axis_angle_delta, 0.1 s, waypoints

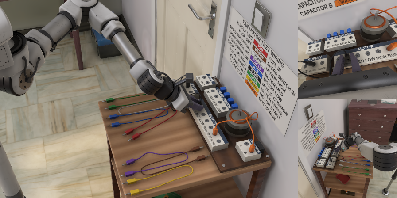R 765 -230 879, 73 -23 -65, -30 -95 0, 20. Base. Camera 80 -944 1802, 41 61 -68, 83 -56 -1

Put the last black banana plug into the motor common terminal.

position: 0.0 0.0 0.0; rotation: -0.27 0.96 0.10 0.6; gripper: 1.7
base: 0.0 0.0 0.0
